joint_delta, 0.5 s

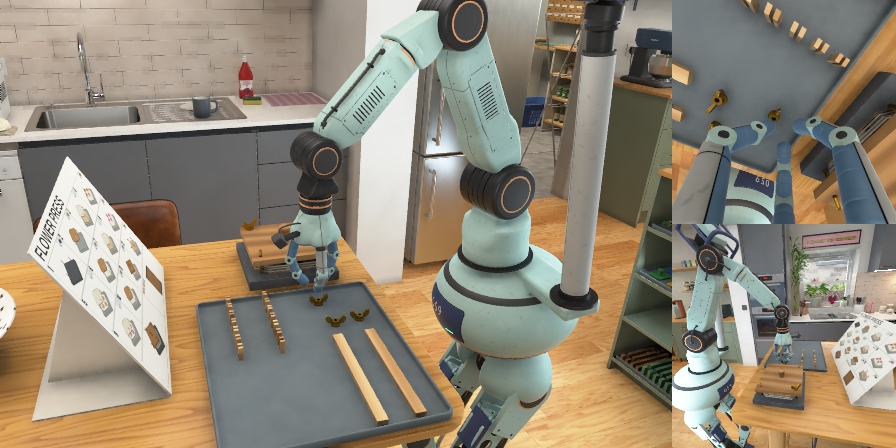R joints -10 13 116 -2 45 102, 402 73 1002, 0 0 -100, -1 -100 0, 25, tips 0 -20 146, 18 10 147, -18 10 147. Torso joints 287. Base. Camera 654 996 1545, -28 -87 -40, -96 29 2

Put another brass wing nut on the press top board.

R497501504504494498499t500500500i500499500m500500500 B500500500
